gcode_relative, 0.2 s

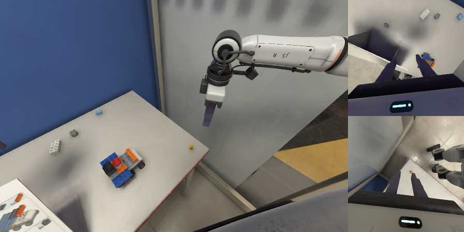R 447 -232 178, 0 0 -100, -87 50 0, 38. L 360 329 308, 0 0 -100, 87 -50 0, 70. Base. Head -15 47. Camera 147 -21 562, 66 -18 -73, -26 -97 0

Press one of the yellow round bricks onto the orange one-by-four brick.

T1 G91 G1 X-5.9 Y20.7 Z-11.9 A0.0 B0.0 C-1.7 S37.8
